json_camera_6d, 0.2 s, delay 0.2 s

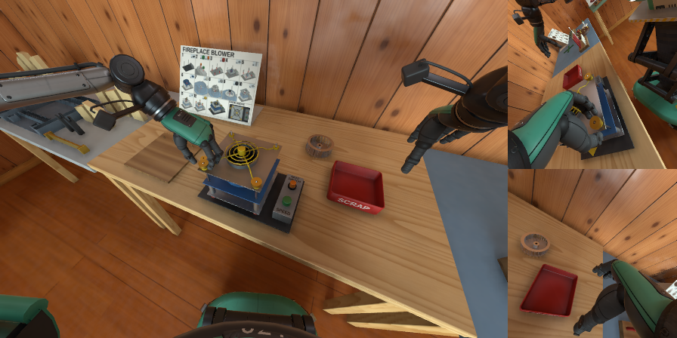R 351 -37 377, 1 66 75, 63 -59 51, 96, tips 15 -12 123, 21 106 124, 4 106 125, -13 107 122, -28 104 102. L -134 -19 439, 0 64 77, -98 -16 14, 33, tips 15 -23 124, 24 -71 125, 6 -71 125, -10 -40 66, -22 -39 59. Base. Head 4 41. Camera 483, -1 -66 -75
{"right": {"position": [0.351, -0.037, 0.377], "rotation": [-0.779, -0.466, 0.420, 0.627, -0.589, 0.510], "gripper": 0.096, "thumb": [0.015, -0.012, 0.123], "index": [0.021, 0.106, 0.124], "middle": [0.004, 0.106, 0.125], "ring": [-0.013, 0.107, 0.122], "little": [-0.028, 0.104, 0.102]}, "left": {"position": [-0.134, -0.019, 0.439], "rotation": [-0.212, 0.750, -0.626, -0.977, -0.162, 0.137], "gripper": 0.033, "thumb": [0.015, -0.023, 0.124], "index": [0.024, -0.071, 0.125], "middle": [0.006, -0.071, 0.125], "ring": [-0.010, -0.040, 0.066], "little": [-0.022, -0.039, 0.059]}, "base": [0.000, 0.000, 0.000], "head": [0.070, 0.717]}

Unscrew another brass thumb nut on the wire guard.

{"right": {"position": [0.351, -0.037, 0.377], "rotation": [-0.779, -0.466, 0.420, 0.627, -0.588, 0.511], "gripper": 0.096, "thumb": [0.015, -0.012, 0.123], "index": [0.021, 0.106, 0.124], "middle": [0.004, 0.106, 0.125], "ring": [-0.013, 0.107, 0.122], "little": [-0.028, 0.104, 0.102]}, "left": {"position": [-0.132, -0.018, 0.438], "rotation": [-0.892, 0.350, -0.284, -0.451, -0.677, 0.581], "gripper": 0.033, "thumb": [0.015, -0.022, 0.124], "index": [0.024, -0.071, 0.125], "middle": [0.006, -0.071, 0.125], "ring": [-0.010, -0.040, 0.066], "little": [-0.021, -0.039, 0.059]}, "base": [0.000, 0.000, 0.000], "head": [0.070, 0.716]}
